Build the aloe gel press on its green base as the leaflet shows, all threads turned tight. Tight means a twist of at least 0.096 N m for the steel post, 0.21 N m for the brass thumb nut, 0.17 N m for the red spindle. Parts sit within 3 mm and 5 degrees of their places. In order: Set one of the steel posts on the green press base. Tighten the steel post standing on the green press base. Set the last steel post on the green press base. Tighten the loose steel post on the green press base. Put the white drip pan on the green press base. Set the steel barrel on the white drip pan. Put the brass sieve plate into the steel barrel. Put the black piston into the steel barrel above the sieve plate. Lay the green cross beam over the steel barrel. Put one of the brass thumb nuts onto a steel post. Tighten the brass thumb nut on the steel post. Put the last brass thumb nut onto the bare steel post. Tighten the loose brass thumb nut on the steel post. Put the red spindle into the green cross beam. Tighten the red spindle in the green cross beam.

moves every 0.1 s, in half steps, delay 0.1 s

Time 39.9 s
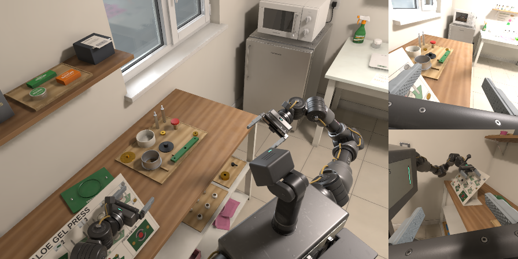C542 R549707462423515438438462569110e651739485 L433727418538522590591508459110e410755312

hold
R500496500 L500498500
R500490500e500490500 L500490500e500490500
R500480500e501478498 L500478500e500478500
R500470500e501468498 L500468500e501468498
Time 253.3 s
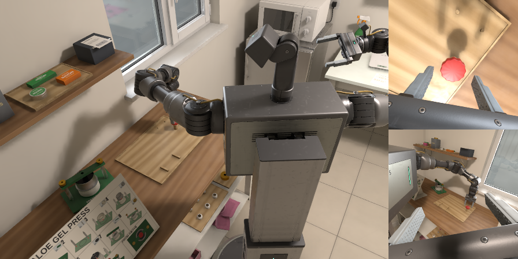C542 R615651522401515497491462592110e710684480 L453770575500600500524500597069e437675522

L498548501
L498552501
L500546500
L500532500500500500500
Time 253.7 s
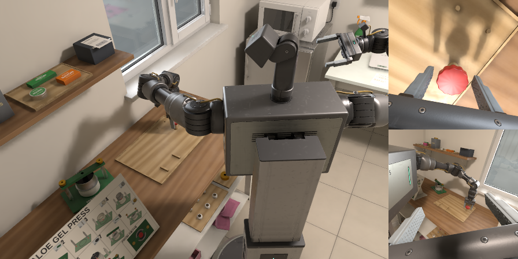C542 R615651522401515497491462592110e710684480 L453781575500600500524500597069e439681523

L500516500
hold
L499500498
L499500498500500500475
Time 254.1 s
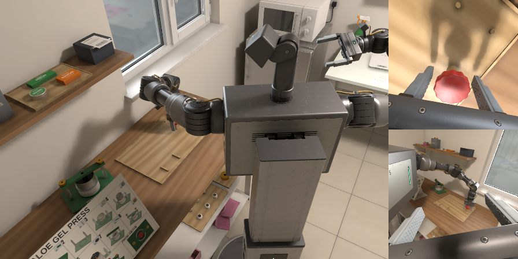C542 R615651522401515497491462592110e710684480 L453783575500600500524500597069e440683523

hold
hold
hold
hold
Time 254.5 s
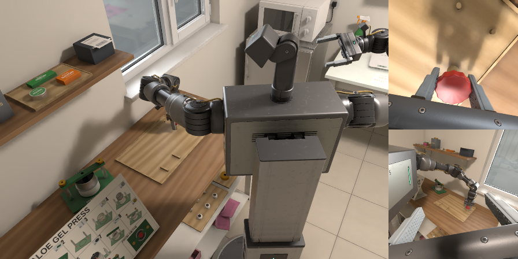C542 R615651522401515497491462592110e710684480 L453783575500600500524500597049e440683523

hold
L500500500500500500495
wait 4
L500480500
L500456500
L500426500
L500406500
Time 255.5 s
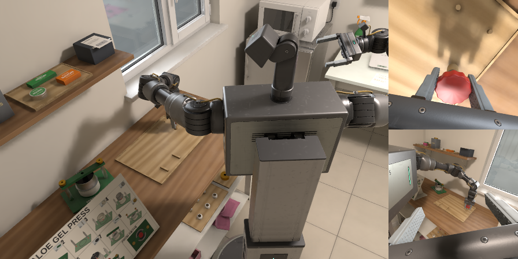C542 R615651522401515497491462592110e710684480 L453777575500600500524500597049e437678522

L495410498500496500500
L484428495503488501500e477448487
L458456489508472504500e464456468
L428476480515452507500e444476447
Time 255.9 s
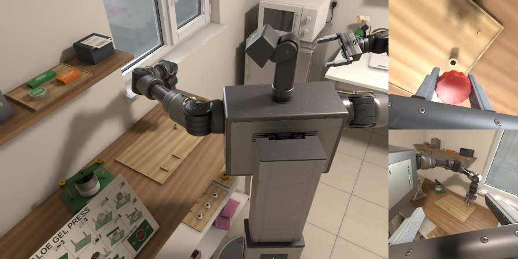C542 R615651522401515497491462592110e710684480 L452761574500600501520499598049e433669520

L403488470523434507500e425494422
L387488467529424505500e421506411
L381484467532420500500e426514401
L383484466533420497500e433508396
